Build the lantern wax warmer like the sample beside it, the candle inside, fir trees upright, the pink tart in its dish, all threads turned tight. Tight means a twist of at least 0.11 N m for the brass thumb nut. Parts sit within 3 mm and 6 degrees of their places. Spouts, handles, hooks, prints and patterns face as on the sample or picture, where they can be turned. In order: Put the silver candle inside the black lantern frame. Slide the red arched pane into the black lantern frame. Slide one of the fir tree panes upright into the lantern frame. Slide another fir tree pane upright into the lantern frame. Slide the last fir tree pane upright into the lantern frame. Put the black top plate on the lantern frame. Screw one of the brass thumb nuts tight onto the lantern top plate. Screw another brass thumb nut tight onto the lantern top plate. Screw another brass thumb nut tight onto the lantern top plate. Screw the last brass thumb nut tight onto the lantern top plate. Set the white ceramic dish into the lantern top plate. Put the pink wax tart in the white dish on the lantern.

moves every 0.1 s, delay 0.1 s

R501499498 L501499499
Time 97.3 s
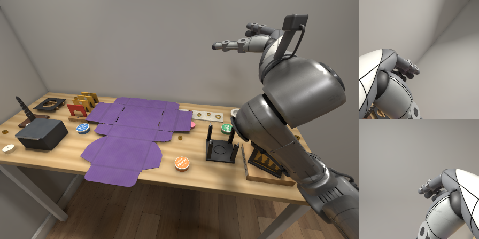C539 R533525359440501580579491560104t509490633i525612635m507613635r489613631e591601298 L382549325541499591585537462104t509510633i525388635m506387635r489387631e394637232 E515539

R501498498 L501497499
R501494499e500495500 L501493498e500495501
R501488499e500489499 L500488498e502489500
R501483498e500484499 L500483498e502484500
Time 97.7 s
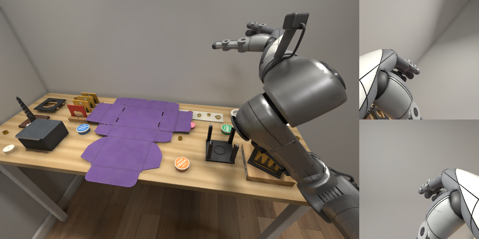C539 R533525359440501580579491560104t509490633i525612635m507613635r489613631e591601298 L382549325541499591585537462104t509510633i525388635m506387635r489387631e393638232 E515539

R501479498e500481500 L501479498e500480501
R500475498e499477502 L501475499e496477502
R500472499e498475503 L501472499e493476503
R501475499e499477502 L501475499e496478502
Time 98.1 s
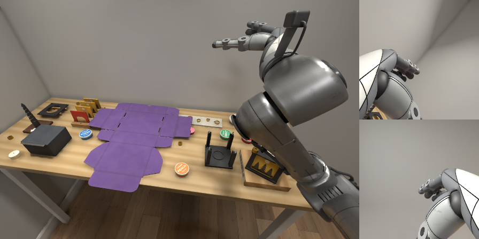C539 R533524359440501580579491560104t509490633i525612635m507613635r489613631e590601299 L382548325541499591585537462104t509510633i525388635m506387635r489387631e393638232 E515539

R501479498e501480500 L501479499e500480501
R501480498e501480499 L501479498e501480501
R501478498e500480500 L501478498e500479501
R501479498e500481499 L501479499e501480500
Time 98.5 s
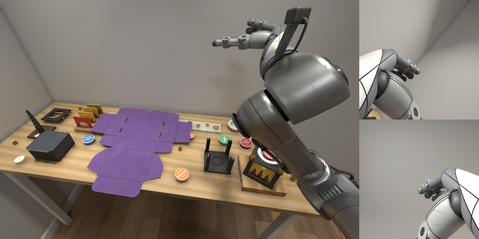C539 R533524359440501580579491560104t509490633i525612635m507613635r489613631e590600299 L382547325541499591585537462104t509510633i525388635m506387635r489387631e392637233 E515539

R501479498e500481499 L501479499e501480500
R501479499e500480500 L501479498e501480501
R501478499e500479500 L501478498e500480501
R501479498e500480500 L501478498e500480501
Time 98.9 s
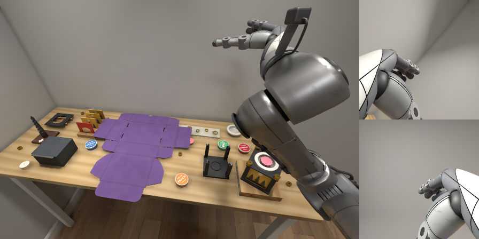C539 R533523359440501580579491560104t509490633i525612635m507613635r489613631e590599299 L382548325541499591585537462104t509510633i525388635m506387635r489387631e392636233 E515539

R501479498e500480500 L501479499e500480501
R501479498e500480500 L501479499e501480501
R501479498e500480499 L500479498e501480501
R501479498e500480500 L500478498e500480501
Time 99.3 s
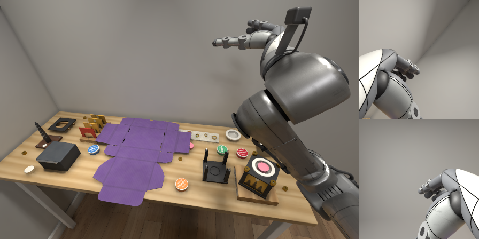C539 R533524359440501580579491560104t509490633i525612635m507613635r489613631e590600299 L382548325541499591585537462104t509510633i525388635m506387635r489387631e392637233 E515539

R501479498e500480500 L501478498e500480501
R501478499e500480500 L501478499e500480501
R501481499e501482498 L501481499e503481500
R501486498e502485496 L501485498e508484498
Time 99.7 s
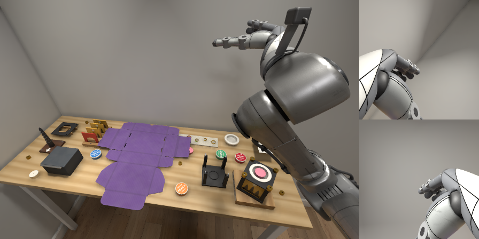C539 R533524359440501580579491560104t509490633i525612635m507613635r489613631e590600299 L382548325541499591585537462104t509510633i525388635m506387635r489387631e392637233 E515539

R501491498e502491497 L501491498e507490498
L501496498
hold
hold
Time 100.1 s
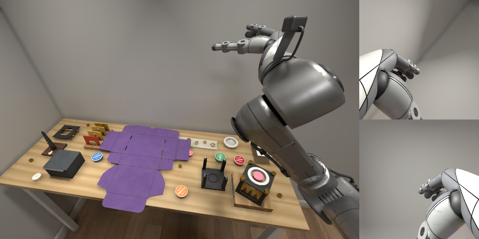C539 R533526359440501580579491560104t509490633i525612635m507613635r489613631e591601298 L382550325541499591585537462104t509510633i525388635m506387635r489387631e394637232 E515539

hold
hold
hold
L503497498501501499500
L506493497503504497500e498499500
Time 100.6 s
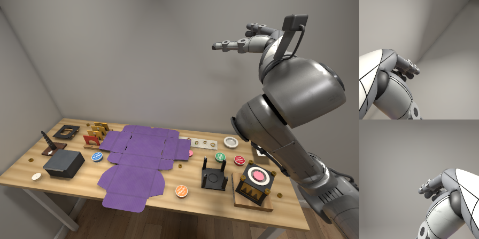C539 R533525359440501580579491560104t509490633i525612635m507613635r489613631e591601298 L382549325541499591585537462104t509510633i525388635m506387635r489387631e394637232 E515539

L510489495505507495500e496497497
L514485492506510492500e495496496
L517480489508514489500e494495496
L518475486510518486500e493494495
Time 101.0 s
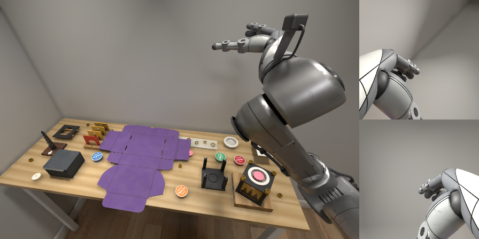C539 R533525359440501580579491560104t509490633i525612635m507613635r489613631e591600298 L387545323550490586583533456104t509510633i525388635m506387635r489387631e393636230 E515539

L517471482511520482500e492493494
L515468478511523477500e491492493
L509466476511526473500e490492492
L500464474511528468500e489490492
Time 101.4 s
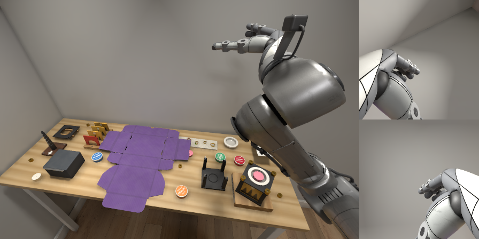C539 R533526359440501580579491560104t509490633i525612635m507613635r489613631e591601298 L394532315566463565574519436104t509510633i525388635m506387635r489387631e389633227 E515539

L489465474510529464500e490490492
L478467477508530460500e489489492
L466471483506530456500e489488492
L454478491503530452500e488486491
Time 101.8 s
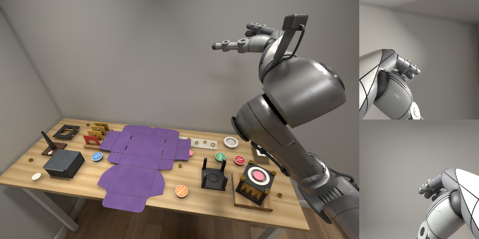C539 R533525359440501580579491560104t509490633i525612635m507613635r489613631e591600298 L389515304555422530543496410104t509510633i525388635m506387635r489387631e383627222 E515539

R501499498 L445489502500530450500e488486491
L439501514498529446500e487485492
L436514530495529441500e483482496
L438530548492529437500e478478502
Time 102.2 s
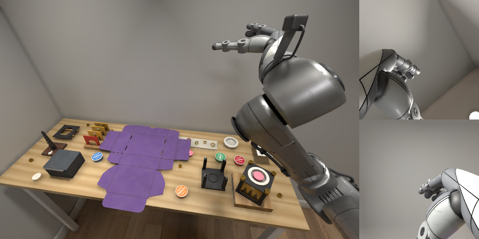C539 R533525359440501580579491560104t509490633i525612635m507613635r489613631e591601298 L363510305496402518489482402104t509510633i525388635m506387635r489387631e378621218 E515539

L446550562487527434500e476476506
L454568562485522432500e478475505
L465585556482516433500e480475502
L477594545479511435500e482475501
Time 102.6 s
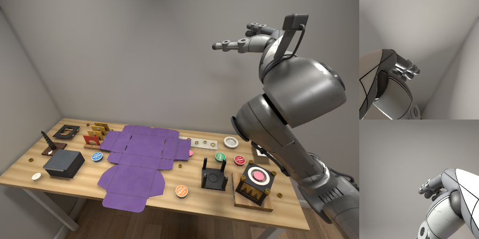C539 R533525359440501580579491560104t509490633i525612635m507613635r489613631e591600298 L336532331429448548442503418104t509510633i525388635m506387635r489387631e369611220 E515539

L491596532478507439500e483475500
L503594520477502444500
L511587509477498450500
L517577499477496456500
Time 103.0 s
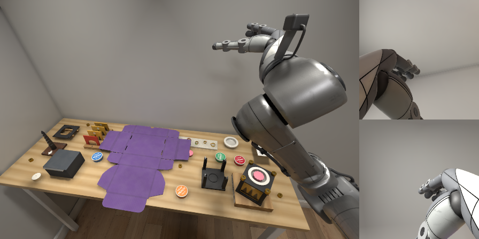C539 R533525359440501580579491560104t509490633i525612635m507613635r489613631e591600298 L330578348428537559449529419104t509510633i525388635m506387635r489387631e363603221 E515539

L518566491479494462500e490481501
L516554486482492468500e492485500
L512545483485492473500e495489499
L508534483488492479500
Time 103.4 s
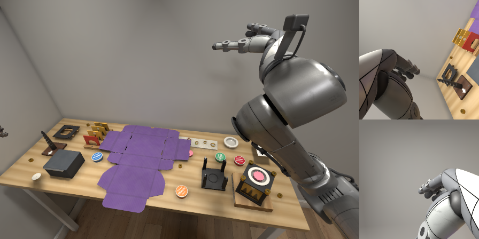C539 R533525359440501580579491560104t509490633i525612635m507613635r489613631e591601298 L339610344460586533474524407104t509510633i525388635m506387635r489387631e359596220 E515539

L505522487491493485500
L503512491495496491500
L502504496
hold
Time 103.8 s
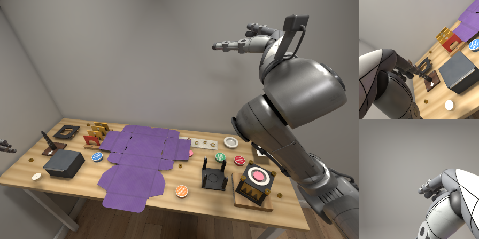C539 R534525359440501580579491560104t509490633i525612635m507613635r489613631e591601298 L342623338480596517488515402104t509510633i525388635m506387635r489387631e359595220 E515539

L501498499500500500500
hold
hold
hold
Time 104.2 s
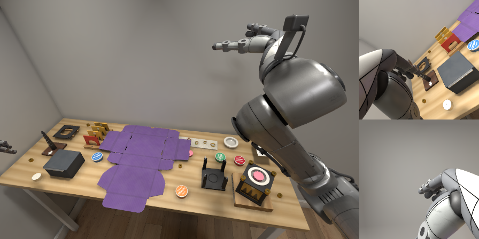C539 R534525359440501580579491560104t509490633i525612635m507613635r489613631e591601298 L342623338481597517488515402104t509510633i525388635m506387635r489387631e359595220 E515539

L501498498
L501497497
hold
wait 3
R503502500499500498500
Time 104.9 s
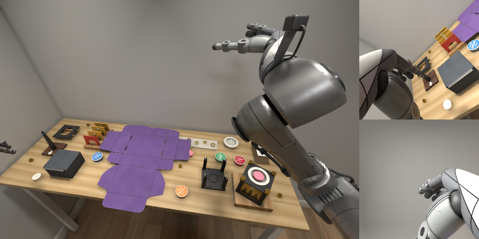C539 R533525359440501580579491560104t509490633i525612635m507613635r489613631e591601298 L342622338481597517488515402104t509510633i525388635m506387635r489387631e359595219 E515539

R507508503498500495500e504503496
R512514507496501491500e505507494
R517521510493501487500e509508491
R522528512491500483500e513509487
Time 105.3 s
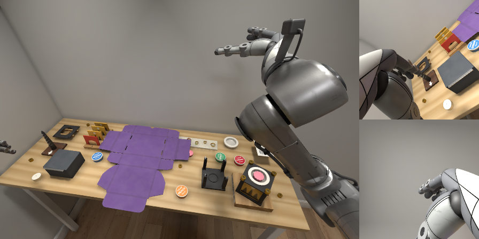C539 R536529361441509580579487560104t509490633i525612635m507613635r489613631e593602296 L342622338481597517488515402104t509510633i525388635m506387635r489387631e359595219 E515539

R527534512490499480500e516511484
R532541511488498478500e518513481
R536545509487496475500e519513478
R540550507486494473500e521513475
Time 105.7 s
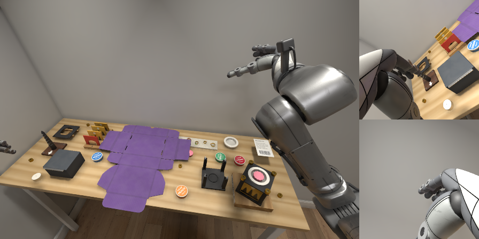C539 R547546367446538575572475564104t509490633i525612635m507613635r489613631e600607289 L342622338481597517488515402104t509510633i525388635m506387635r489387631e359595219 E515539

R543554502485491472500e522513472
R547556497485489472500e522513469
R549555491486486473500e522512467
R550555486486484473500e523510465
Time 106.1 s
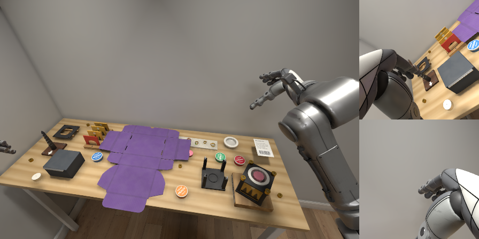C539 R566571368461573556549465580104t509490633i525612635m507613635r489613631e609613276 L342622338481597517488515402104t509510633i525388635m506387635r489387631e358595219 E515539

R550553481487482474500e522508464
R549549477489480476500e521507463
R548545473491478478500e520505462
R546540471492478480500e518502463
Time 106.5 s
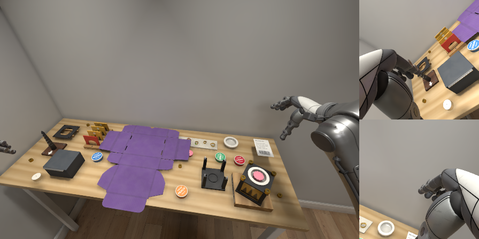C539 R589596359481593531512470595104t509490633i525612635m507613635r489613631e619617259 L342622338481597517488515402104t509510633i525388635m506387635r489387631e358595220 E515539

R542535471494478482500e516500465
R538530471496478484500e515499466
R535526472498480486500e514498468
R531520474499481488500e512497472
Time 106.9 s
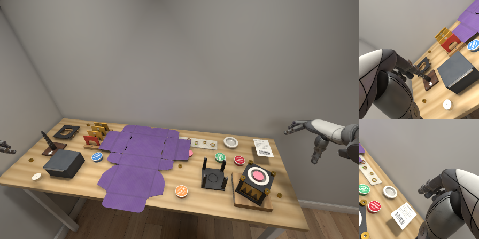C539 R608613346499598519472481594104t509490633i525612635m507613635r489613631e626618243 L342622338481597517488515402104t509510633i525388635m506387635r489387631e358595220 E515539

R527516476499483490500e510496476
R523513479500486492500e508495479
R518509483501488493500e507495482
R513506486501490495500e505496487
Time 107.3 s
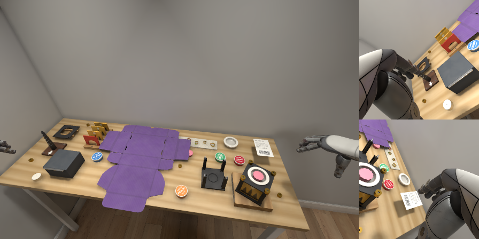C539 R620620336510598520446488584104t509490633i525612635m507613635r489613631e630616231 L342622338481597517488515402104t509510633i525388635m506387635r489387631e358595220 E515539

R509504490500493497500e503497492
R506502494500496498500
hold
hold
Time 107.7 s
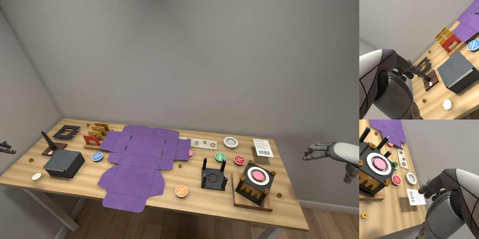C539 R624623332513597522436491577104t509490633i525612635m507613635r489613631e631615226 L342622338480597517488515402104t509510633i525388635m506387635r489387631e358595220 E515539

hold
hold
hold
R500499498
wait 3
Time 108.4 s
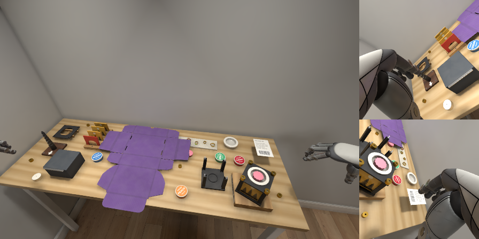C539 R624623331513597522436491577104t509490633i525612635m507613635r489613631e631615226 L342622338480597517488515402104t509510633i525388635m506387635r489387631e358595220 E515539

E495507
E480527
E462552
E452565
E458556
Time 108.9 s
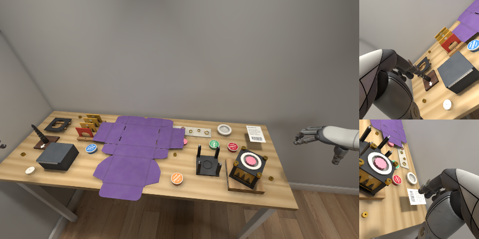C545 R617621341512597523431491572104t509490633i525612635m507613635r489613631e631613236 L335621328479597516495515401104t509510633i525388635m506387635r489387631e359593211 E511545

hold
hold
hold
hold
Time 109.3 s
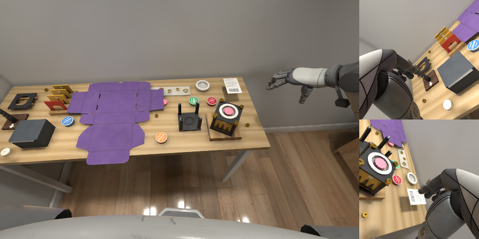C556 R600617359508597524422491562104t509490633i525612635m507613635r489613631e629610258 L322617306477597512509515401104t509510633i525388635m506387635r489387631e363590194 E503556

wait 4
Lr500509501
Lr499540495
Li501500500r500566467
Lr500557446
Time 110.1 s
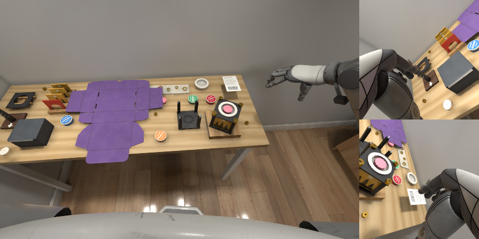C556 R600617360508597524422491561104t509490633i525612635m507613635r489613631e629610258 L322617305477597512509515402104t509510633i525388635m506387635r488413630e363589194 E503556

Lr502529451
Lr501506473
Lr501499490
Lr500499494
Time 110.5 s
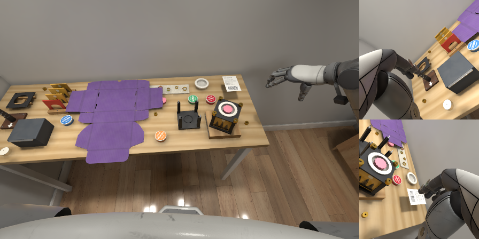C556 R600617360508597524422491561104t509490633i525612635m507613635r489613631e629610258 L322617305477597512509515402104t509510633i526388635m506387635r489457577e363589194 E503556

L498504502t501495501i500504501m500503500
L493512507500501500500t501491501i500508501m500507500
R501499499 L488522512499501499500t502489500i500510500m500510500
L484531517498501499500t502490500i500510500m500511500
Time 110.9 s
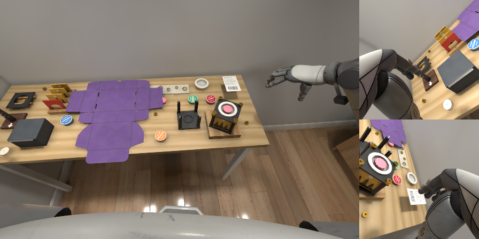C556 R600617360508597524422491561104t509490633i525612635m507613635r489613631e629610258 L321620307477597512509515401098t509505634i526392636m506390635r489456571e363590196 E503556

R500499499 L482536520498502499500t502491500i500509499m500511500
L481537520499502498500t502490500i500510500m500511500
L481538520498502498500t502489500i500511500m500511500
L481538520497502497500t502489500i500511500m500511500
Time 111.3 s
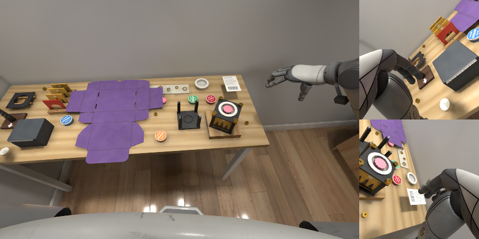C556 R600617359508597524421491561104t509490633i525612635m507613635r489613631e629610258 L313635316481598510507511401072t511493634i526405635m506404635r489456571e360594206 E503556

L482538520496501495500t500497500i500502500m500502500
L483537519495501494500t501485498i499507499m500507498r500500498
L485531516495501495500t500501500i500502500m500502500r500501500
L488523512497501496500t500501500i500501500m500501500r500500501
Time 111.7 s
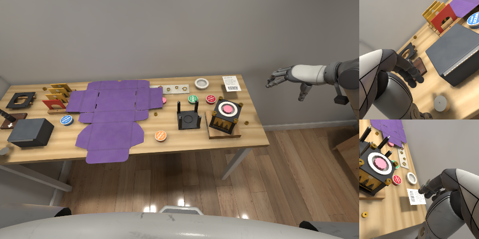C556 R600617359508597524422491561104t509490633i525612635m507613635r489613631e629610258 L305653324488599504505504400054t513483634i525413635m506413635r489456571e356595223 E503556

L494513507498501497500t499504501i501500500m500501501
L498504502
Li500501500
hold
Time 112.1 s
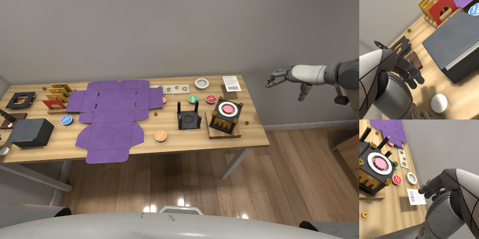C556 R600617359508597524422491561104t509490633i525612635m507613635r489613631e630610257 L302660328493600500503500400050t513482634i526416635m506416635r489456572e355596233 E503556

hold
L504509499
L507519499
L507523499
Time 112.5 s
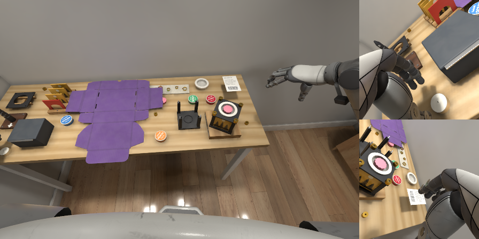C556 R600617359508597524422491561104t509490633i525612635m507613635r489613631e629610258 L302662328493600500504500400049t513482634i526416635m506417635r489456572e355597233 E503556

L504523499
L502518499
L502513499
L501506499
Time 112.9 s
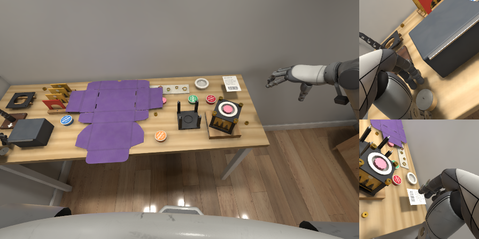C556 R600617359508597524421491561104t509490633i525612635m507613635r489613631e629610258 L304672328493600500503500400049t513482634i526416635m506417635r489456572e358602235 E503556

hold
hold
Lt500498500i500502500m500502500
Lt501495500i500505500m500505500
hold
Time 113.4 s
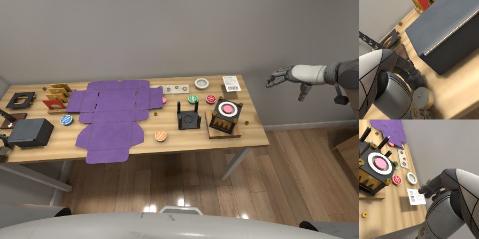C556 R600617359508597524422491561104t509490633i525612635m507613635r489613631e629610258 L304674328493600500504500400046t513480634i526418635m506419635r489456572e358603236 E503556

Lt501495500i500505500m501505500
Lt501496500i500505500m501505500
L501499499t501496500i500505500m500505500
Lt501496500i500505500m500505500
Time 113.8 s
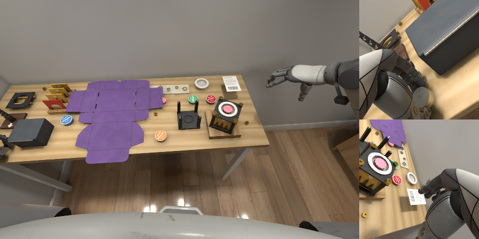C556 R600617359508597524422491561104t509490633i525612635m507613635r489613631e629610258 L304674328493600500504500400035t514475634i526425635m507424635r489456572e358603236 E503556

Lt500501500i500505500m499500500
Lt500501500i500502500m500499500
Lt501494499m500502499r500500499
Lt501488498i499502499m500505499r500500497
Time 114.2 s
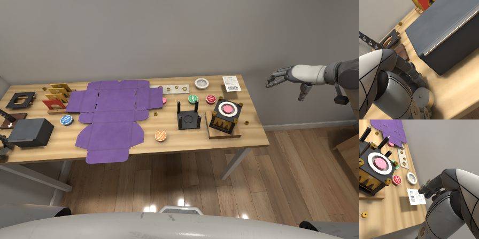C556 R600617359508597524422491561104t509490633i525612635m507613635r489613631e629610258 L304674328493600500504500400035t514477634i526427636m507425635r489456572e358603236 E503556

Lt501491498i499501499m500504499
Lt501492498i499503499m500504499r500500497
Lt500492498i500504499r500500497
Lt500492498m500505498r500500497
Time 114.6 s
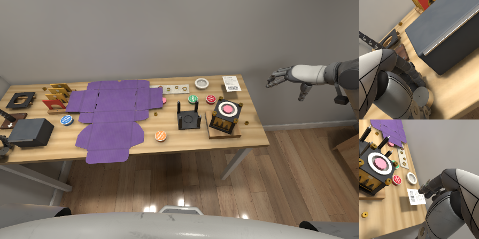C556 R600617359508597524422491561104t509490633i525612635m507613635r489613631e629610258 L304674328493600500504500400032t515474634i525426635m507425635r489456568e358603236 E503556

Lt500492498r500500497
Lt500492499r500499497
L500496499t500491499r500499497
L501485499t500491499r500499497
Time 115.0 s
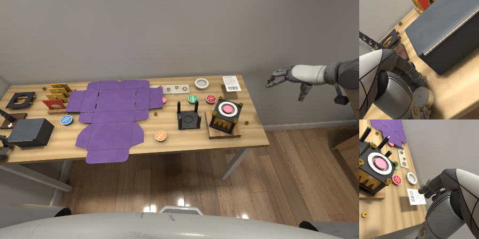C556 R600617359508597524422491561104t509490633i525612635m507613635r489613631e629610258 L304674328493600500504500400032t515474634i526427635m507426635r489456564e358603236 E503556

L501472499500501501500t501490498i499504499r500499497
L503460499502506504500t501490498
L506454499503512507500t501490498m500505499r500499498
L507453499503515509500t500490498i499505499r500499499
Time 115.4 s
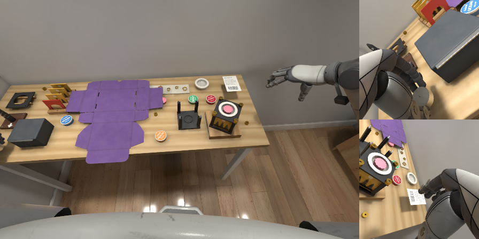C556 R600617359508597524421491561104t509490633i525612635m507613635r489613631e630610258 L305660328488599502497502400032t515474634i525426635m507426635r489454561e356598231 E503556

L509455499504516509500t501489497m500506498
L515457501504517508500t501489498
L523460503504517508500t500489498
L535467506504516506500t500489498
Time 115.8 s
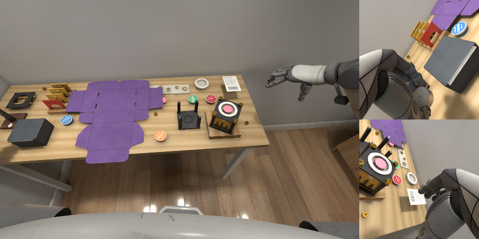C556 R600617359508597524421491561104t509490633i525612635m507613635r489613631e629610258 L309641329477596512472506404031t515474634i525426635m507426635r489454560e352589223 E503556

L545474509503515504500t500489497
L551482511502513502500t500489497
L553489512502510500500t500489497
L555495512502509498500t500489498i500505499
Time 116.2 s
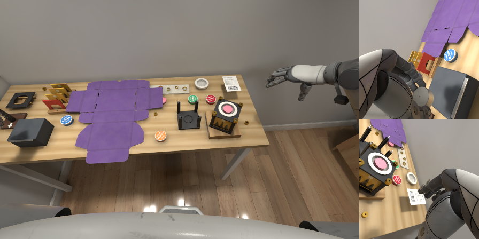C556 R600617359508597524422491561104t509490633i525612635m507613635r489613631e629610258 L329631333474594521453507412031t515474634i525427635m507426635r489454560e352586218 E503556

L555498512501508498500t500489498
L554500513501507498500t500489498
L554501513501506497500t500489498
L554501512501506497500t500489498e505517513
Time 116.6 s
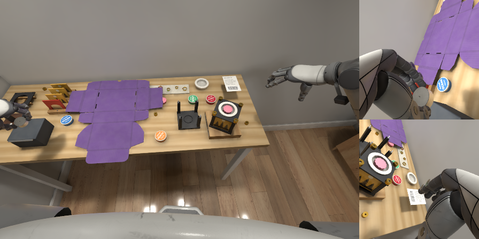C556 R600617359508597524422491561104t509490633i525612635m507613635r489613631e629610258 L356631340479594526443510418031t515474634i526427635m507426635r489454560e353590221 E503556

L554501512501507497500t500489498e506518515
L554501512501507497500t500489498
L554501513501506497500t500489498
L554501513501506497500t500489498
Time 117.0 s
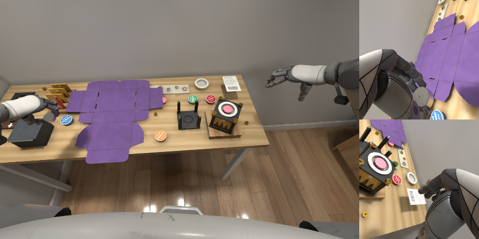C556 R600617359508597524422491561104t509490633i525612635m507613635r489613631e629610258 L377632344485595528436512424031t515474634i526427635m507426635r489454560e355596226 E503556

L554501512501506497500t500489497
L554501512501507498500t500489497e511522527
L553501512501507498500t500489498
L554501512501506497500t500489498
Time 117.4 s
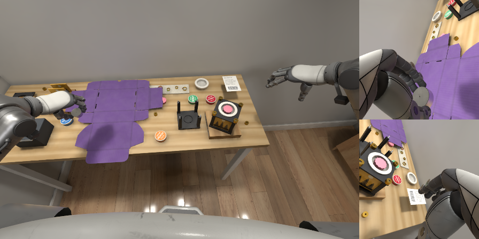C556 R600617359508597524422491561104t509490633i525612635m507613635r489613631e629609258 L401633350490595530430515430031t515474634i526427635m507426635r489454560e359604236 E503556

L553501512501506497500t500489498
L553501512501506497500t500489498
L553501512501506497500t500489498e523521533
L553501512501507498500t500489498e526521533
